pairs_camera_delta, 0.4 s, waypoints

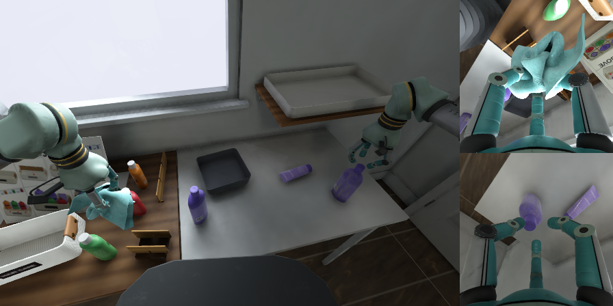R 454 21 647, 0 70 72, -50 -62 60, 42, tips 0 -29 147, 25 14 147, -25 15 147. L -327 117 503, 0 70 72, -100 -3 3, 11, tips 0 16 145, 14 -5 144, -9 -2 146. Base. Head -3 46. Camera 724, 0 -70 -72

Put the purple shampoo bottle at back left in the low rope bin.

R: position x=+24 y=-3 z=+2 rotation rx=-0.1 ry=+7.6 rz=+7.9 thumb thumb_x=+0 thumb_y=-1 thumb_z=+0 index index_x=-1 index_y=+0 index_z=+0 middle middle_x=+0 middle_y=+0 middle_z=+0 | L: position x=+0 y=+0 z=+0 rotation rx=+0.0 ry=-0.1 rz=+0.0 grip=+6 thumb thumb_x=+0 thumb_y=-22 thumb_z=-13 index index_x=-28 index_y=+13 index_z=-21 middle middle_x=+32 middle_y=+15 middle_z=-27 | base forward=+0 left=+0 turn_left=+0.0 | head pan=+0.2 tilt=+0.0
